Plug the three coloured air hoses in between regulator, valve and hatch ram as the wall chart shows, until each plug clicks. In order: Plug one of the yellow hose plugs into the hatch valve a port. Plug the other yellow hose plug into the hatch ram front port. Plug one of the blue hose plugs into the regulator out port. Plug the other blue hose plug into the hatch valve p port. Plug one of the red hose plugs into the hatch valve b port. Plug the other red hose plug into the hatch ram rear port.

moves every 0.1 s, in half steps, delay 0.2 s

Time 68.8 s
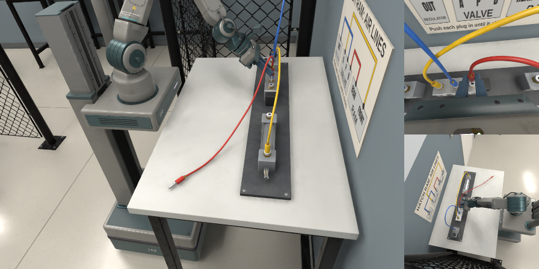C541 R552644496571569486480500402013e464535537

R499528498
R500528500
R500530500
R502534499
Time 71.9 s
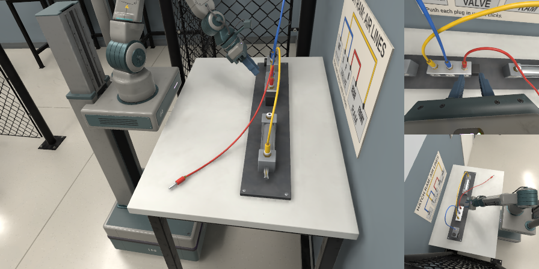C541 R536637492557579479489482402035e446522522

R448462433480494534500
R447470429480494536500
R447478425480496536500
R446486419482496535500
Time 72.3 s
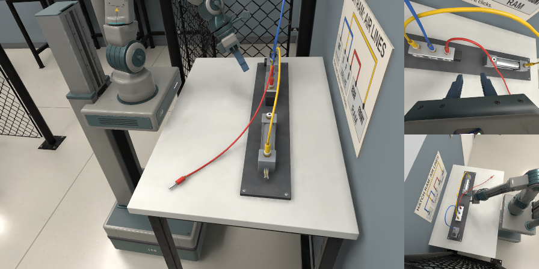C541 R526629481541586471499469405038e437518507

R446492415482496535500
R446496413485496537500
R447498412487496536500
R447498412489496535500
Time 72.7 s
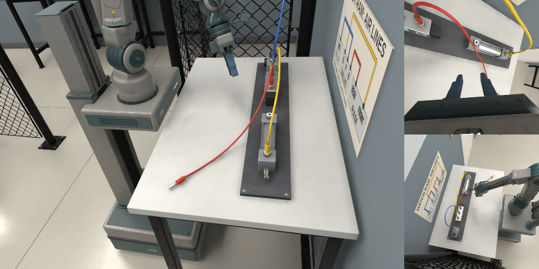C541 R514625465520590461512458410038e435517501

R446500413491496535500
R446500413493498536500
R445500411497498535500
R447502412498496532500
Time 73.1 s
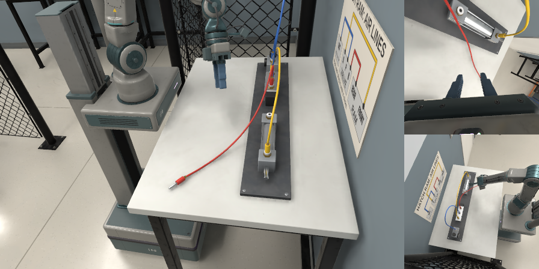C541 R503625446498589454526457414038e441519504

R446510415498494532500
R447518418501494534500
R451532424503494533500
R455548429504494532500
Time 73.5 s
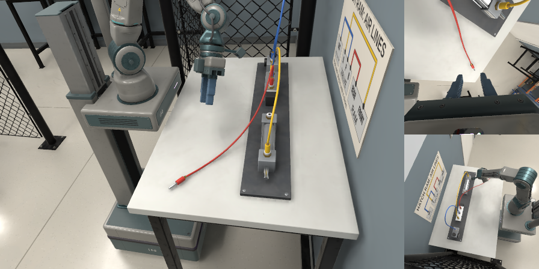C541 R491626428477585453538464415038e453522504

R459564440506492532500
R466574450506490530500
R469584458508490529500
R473586463510490528500e590578461
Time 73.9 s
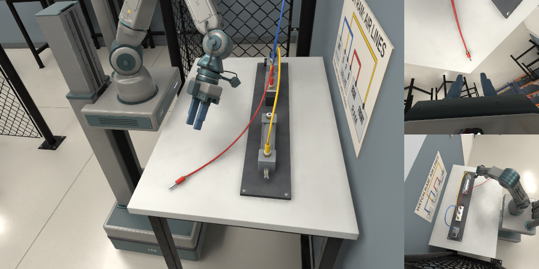C541 R481636413459580455550478416038e472531498

R477580470508490523500e575574466
R481568475506492517500
R486548484504494511500
R492532488502496506500
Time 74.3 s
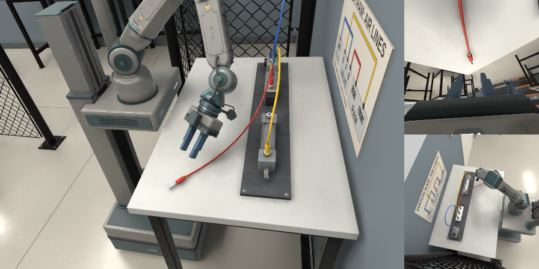C541 R474656405446572457559496419038e493549488

R496514495
R497504499500500500500
R500500500
hold
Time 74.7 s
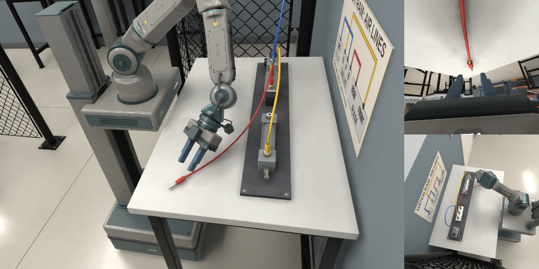C541 R472662402444571457561500421038e496553485

hold
hold
R495506497500498500497
R489516493500496500492
R483530487500496500500
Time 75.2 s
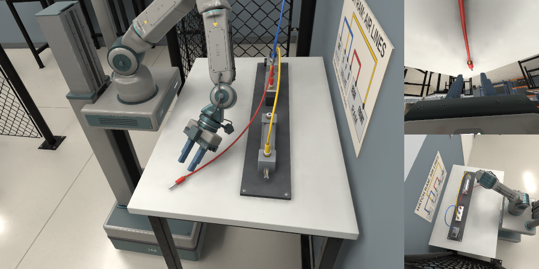C541 R472662402444571457561500421038e496553485

R478540484500494500500
R478542484500494500500
R485538488500494500500
R491526492
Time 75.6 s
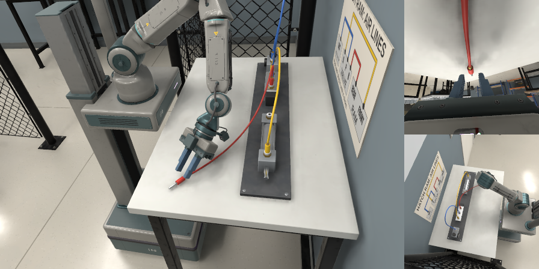C541 R468669400446571455564500423030e499557483

R495516497
hold
hold
R500502500500500500470
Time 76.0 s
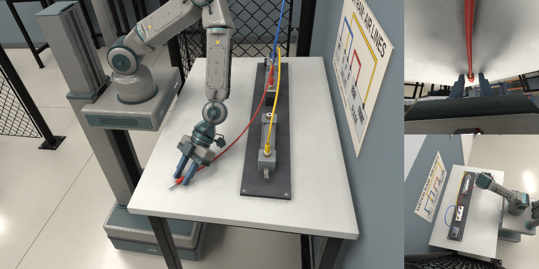C541 R466674399446571454565500424030e502562481

hold
hold
hold
hold
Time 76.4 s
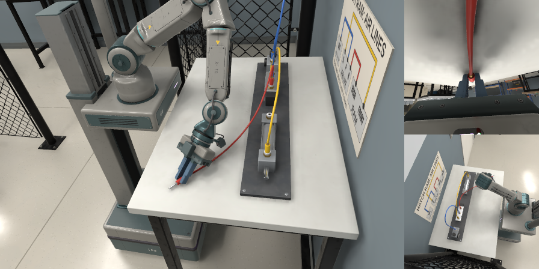C541 R466674399446571454565500424014e502563481

hold
R502496499499500496500
R503486501497502492500
R504470505496504487500
R504458507495506479500
R507450508492508471500
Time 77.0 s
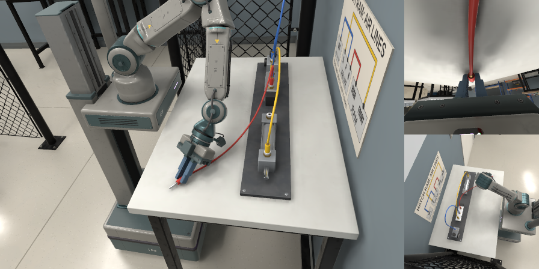C541 R467673399448572454565498424013e501561482

R509444509492508465500
R513444515492508463500
R516448518492508463500
R524452521494506462500
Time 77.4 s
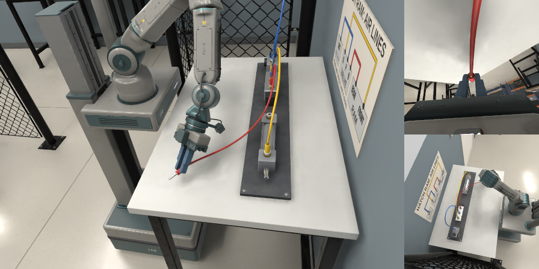C541 R468662400461578452559481421013e492548485

R532458527494506462500
R537464534496506461500
R542472539496504461500
R547478541497502461500
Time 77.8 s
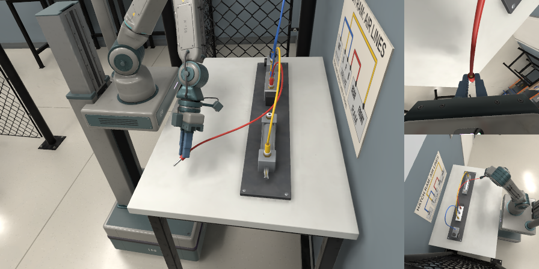C541 R475651405483584448545459420013e475532493

R551482544499502460500
R554486547501502460500
R554488549504502461500
R560488552508500461500
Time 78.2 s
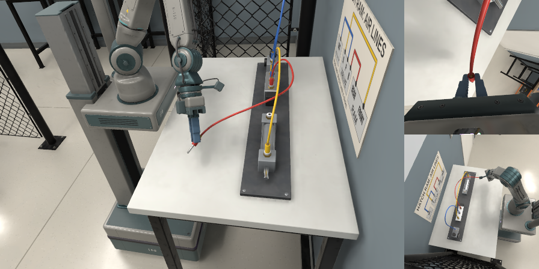C541 R484646413504584446531448420013e467528498

R560488554511500463500
R560488554515500463500
R563488555517500463500
R565486554520502466500
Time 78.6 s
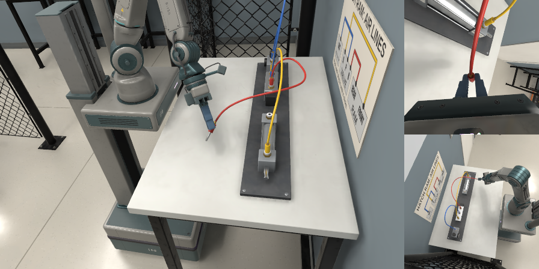C541 R496644424527582450515445418013e457523500

R565486556523502469500
R565486556526502470500
R566488552528504472500
R568492547529506473500
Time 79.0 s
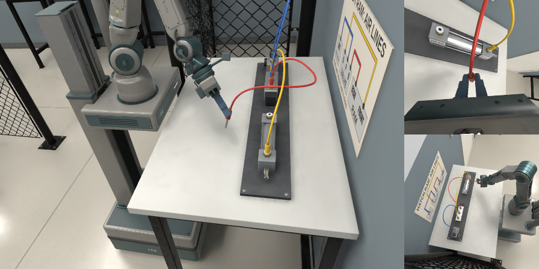C541 R510641435546579460500455411013e449521494

R571496542530506477500
R572504533531508479500
R573508524531508479500
R568512515526508483500
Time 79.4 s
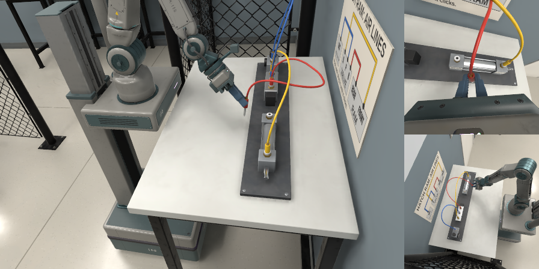C541 R524639445560576474489475404013e449521489

R560512509521508489500
R544510506515506493500
R528506501507504496500
R515502499
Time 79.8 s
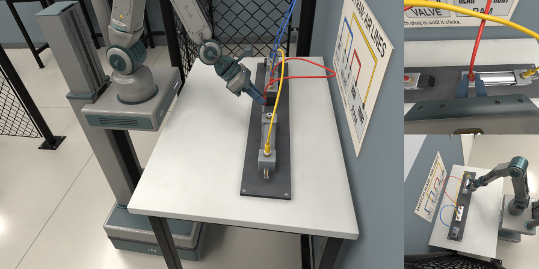C541 R540642449568572485481498402013e459526482

R504500501
hold
hold
hold
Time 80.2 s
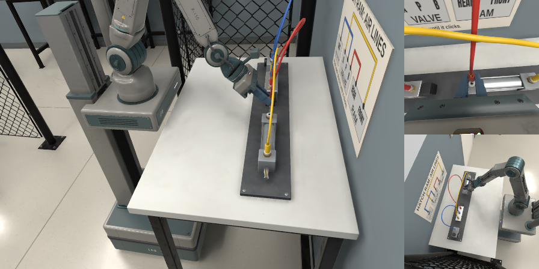C541 R543642449569571485479500402013e461526482

hold
hold
R501504502499500498500
R499510503
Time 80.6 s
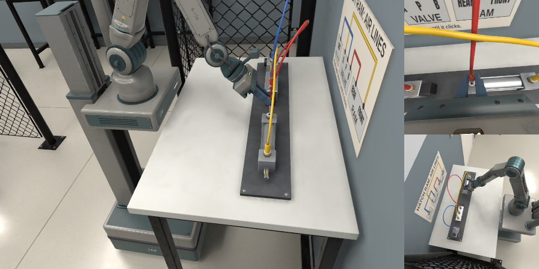C541 R543642449569571485479500402013e461526482

R499518503501500496500
R499524503
R498526501
R500526500
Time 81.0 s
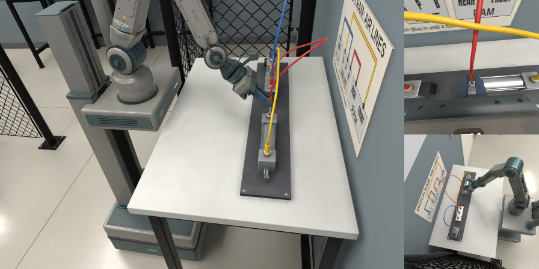C541 R543644450570570485479500402013e463527482

R500526500
R500530500
R502536499
R500536500
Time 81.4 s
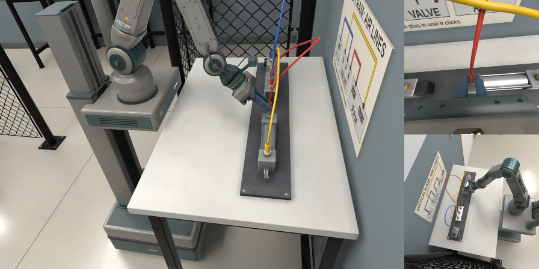C541 R542649450571569485479501402013e467530481

R500540500
R500528500
R498518501
R498510501
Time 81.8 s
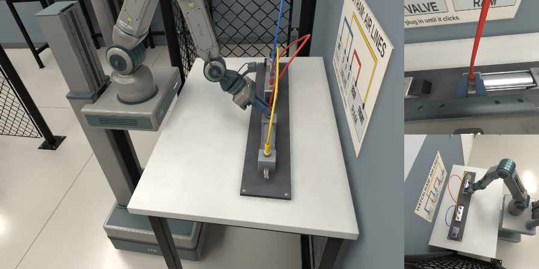C541 R543653450572568485479501402014e471532480

R498504501
R498498501
hold
hold
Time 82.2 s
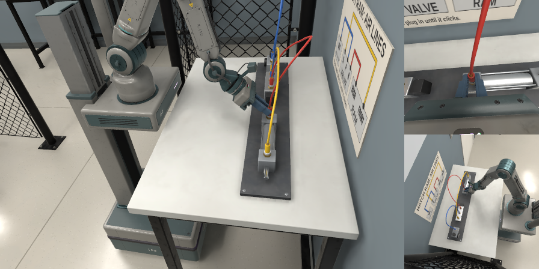C541 R543653450572568485479501402013e471532480

hold
R498498501501498502511
hold
hold
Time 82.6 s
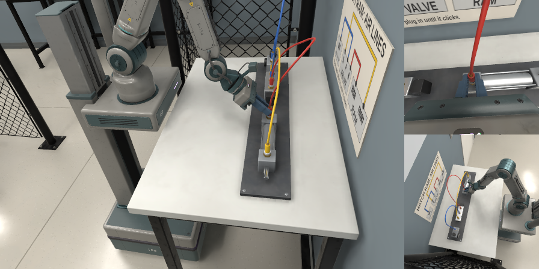C541 R543653450571569486479501402013e471532480

hold
hold
hold
R494494502
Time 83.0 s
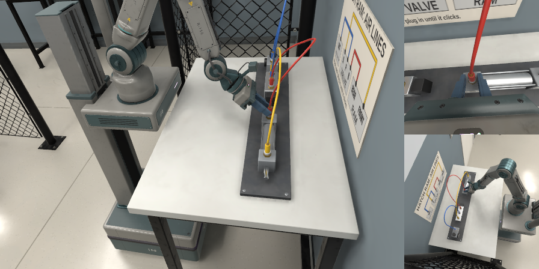C541 R542653450571569486480501402024e470532480

R486486503500500500503
R474472504
R462460506500500500510
R453446510
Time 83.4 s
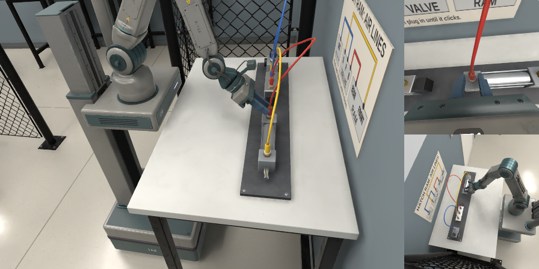C541 R541651450571569486480501402027e468531480

R447436511500502500516
R446430510
R451428510500500500512
R458436508
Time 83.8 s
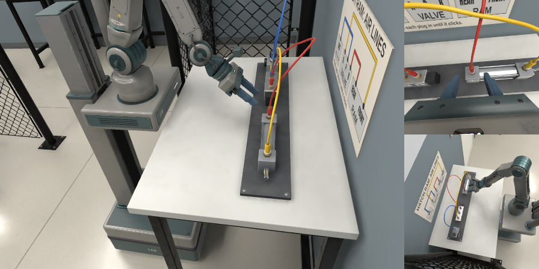C541 R531639452571569485479501402053e453523484

R466448505500500500504
R478464503
R486478503
R494490502
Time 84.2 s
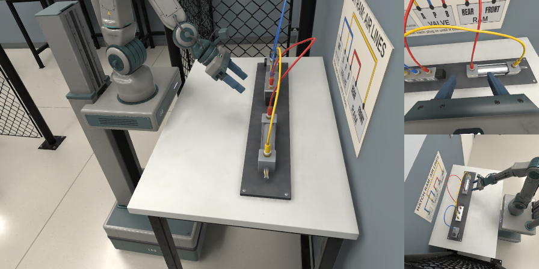C541 R522626454571569485480500402069e434518492

hold
hold
hold
hold
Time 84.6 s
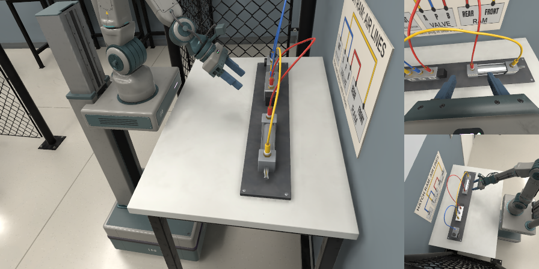C541 R521624454571569486480500402069e430517494

hold
hold
hold
hold
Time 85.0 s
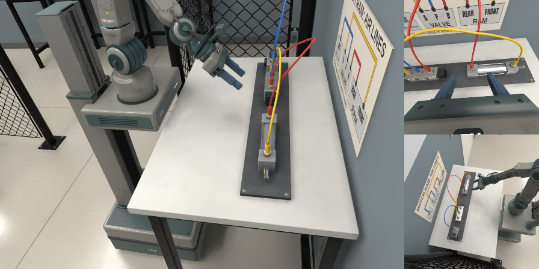C541 R521624454571569486480500402069e430517494

hold
hold
hold
hold
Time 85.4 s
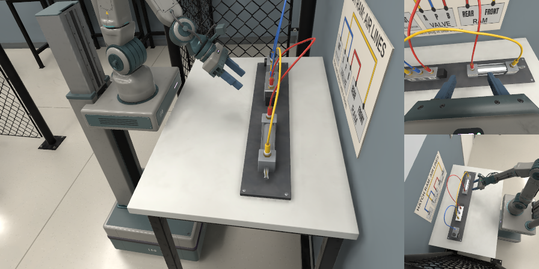C541 R521624454571569486480500402069e430517494

done
